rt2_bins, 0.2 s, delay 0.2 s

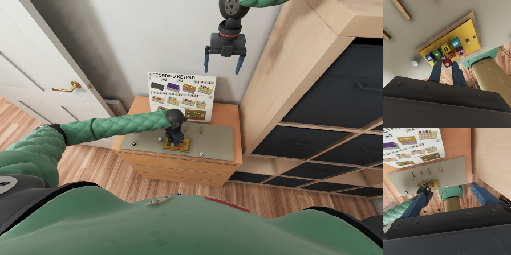R 637 -61 460, 0 0 -100, 0 -100 0, 110. L 495 146 73, -10 10 -99, -71 -70 0, 24. Camera 134 7 804, 54 5 -84, 10 -100 0

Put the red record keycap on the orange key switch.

0 128 128 128 128 128 128 0 128 128 125 128 128 128 205
